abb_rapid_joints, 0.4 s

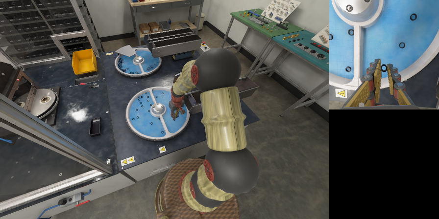R joints 9 6 40 102 0 32 -17, 502 -77 96, 1 0 -100, 14 -99 0, 13. Torso joints 263. Base. Camera 46 167 902, 55 -19 -81, -33 -94 0
MoveAbsJ [9.4,6.1,39.6,101.5,0.1,32.1,-17.4], vmax, fine, tool0;
g_MoveTo 13.1;
Set_torso [262.7];
Set_base [0.0,0.0,0.0];

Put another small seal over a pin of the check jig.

MoveAbsJ [16.8,-2.0,42.4,111.9,-0.2,27.7,-27.9], vmax, fine, tool0;
g_MoveTo 12.3;
Set_base [-0.1,0.1,0.0];
